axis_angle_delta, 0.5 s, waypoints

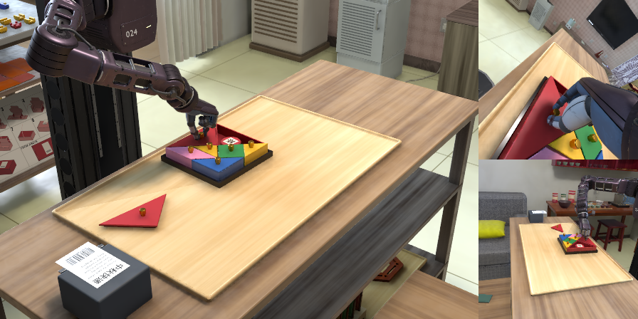R 397 -84 58, -1 2 -100, 14 99 2, 4, tips 13 27 104, 14 51 105, 6 38 53, -8 35 47, -18 35 43. Base. Camera 1377 -1167 838, -54 68 -51, 79 62 -1

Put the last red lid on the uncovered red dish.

position: 0.2 -0.8 2.1; gripper: 1.7; thumb: 0.0 -0.9 0.0; index: -0.1 0.9 0.0; middle: 0.0 -0.2 0.8; ring: 0.0 -0.2 0.5; little: 0.0 -0.2 0.5
base: 0.0 0.0 0.0
